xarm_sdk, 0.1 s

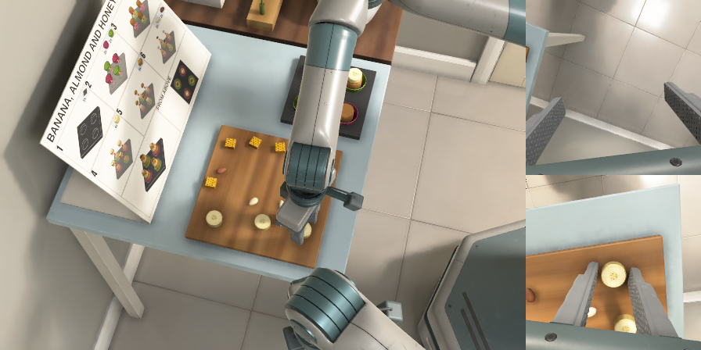R 608 -209 29, 0 0 -100, 74 67 0, 40. L 688 78 260, 0 0 -100, 0 100 0, 128. Base. Camera 802 283 1307, -10 -44 -89, -96 27 -2
right.set_servo_cartesian([608.2, -208.7, 29.2, -179.9, 0.0, 132.1])
right.set_gripper_position(264)
left.set_servo_cartesian([688.1, 78.4, 260.0, 179.9, -0.1, -179.9])
left.set_gripper_position(850)
base.move(0.0, 0.0, 0.0)

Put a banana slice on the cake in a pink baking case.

right.set_servo_cartesian([608.7, -208.3, 28.6, -179.9, -0.1, 132.1])
right.set_gripper_position(244)
left.set_servo_cartesian([688.1, 78.5, 260.0, 179.9, -0.1, -179.9])
